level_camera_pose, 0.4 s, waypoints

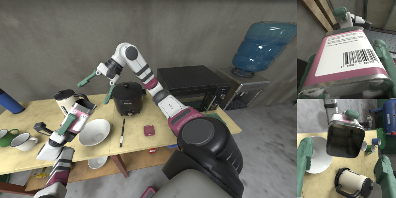R -223 254 321, -63 62 -47, -77 -60 23, 100. L -292 322 269, 63 -62 47, 14 -51 -85, 83. Camera 659, 0 66 75, 100 0 0
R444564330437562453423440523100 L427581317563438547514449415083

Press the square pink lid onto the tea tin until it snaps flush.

R444564330437561452424440523100 L427580317563439547515449415074
